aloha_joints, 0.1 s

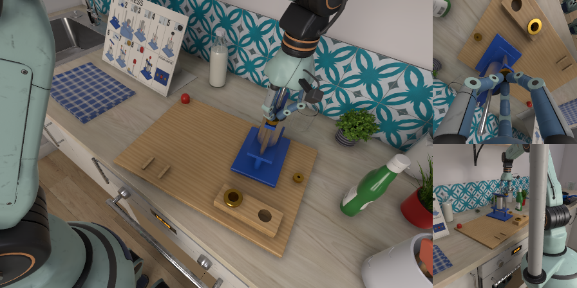R joints 22 18 85 3 71 -133, 472 -188 249, 0 0 -100, -35 94 0, 7, tips 0 -11 146, 10 6 146, -10 6 146. Torso joints 300. Base. Camera 72 -299 590, 54 36 -77, 60 -80 5
[0.389, 0.313, 1.489, 0.045, 1.242, -2.327, 0.05, 0.000, -0.011, 0.146, 0.010, 0.006, 0.146, -0.010, 0.006, 0.146, 0.300, 0.000, 0.000, 0.000]

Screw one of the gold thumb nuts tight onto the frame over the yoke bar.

[0.389, 0.318, 1.499, 0.045, 1.226, -2.033, 0.05, 0.000, -0.012, 0.147, 0.011, 0.006, 0.147, -0.011, 0.006, 0.146, 0.300, 0.000, 0.000, 0.000]
